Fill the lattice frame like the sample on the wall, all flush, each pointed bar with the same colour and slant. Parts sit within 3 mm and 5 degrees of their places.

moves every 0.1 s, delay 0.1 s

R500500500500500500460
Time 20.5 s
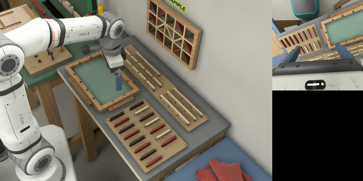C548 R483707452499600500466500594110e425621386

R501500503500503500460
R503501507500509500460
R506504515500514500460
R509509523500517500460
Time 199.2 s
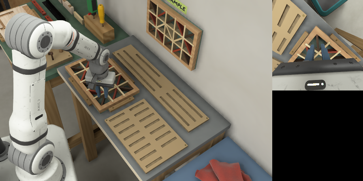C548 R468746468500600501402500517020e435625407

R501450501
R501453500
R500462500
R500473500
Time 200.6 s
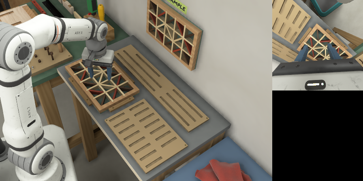C548 R468723467500600500401500517060e428622395

done
